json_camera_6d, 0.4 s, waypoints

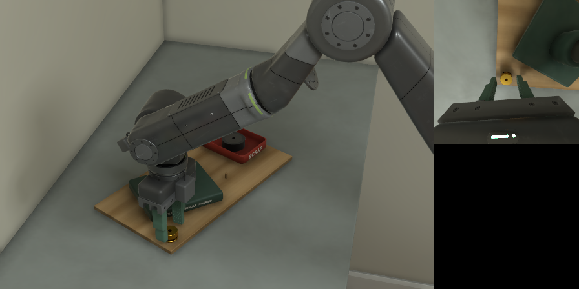R -83 144 1203, 0 83 56, 49 -48 72, 44. Camera 828, 0 -83 -56
{"arm": {"position": [-0.083, 0.144, 1.203], "rotation": [-0.870, -0.275, 0.408, 0.492, -0.484, 0.723], "gripper": 0.044}}

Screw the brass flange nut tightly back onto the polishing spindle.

{"arm": {"position": [-0.083, 0.156, 1.211], "rotation": [-0.870, -0.277, 0.408, 0.492, -0.484, 0.724], "gripper": 0.044}}
